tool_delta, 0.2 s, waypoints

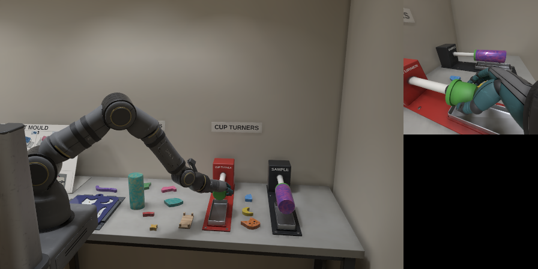R 63 532 1192, 11 66 74, 99 0 -15, 45, tips 13 10 104, 18 67 105, 4 68 105. Base. Camera 613, 0 25 97, 100 1 0

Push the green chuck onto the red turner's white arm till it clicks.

R507500509501500499484t503537489i498475493m501487497 B500501500
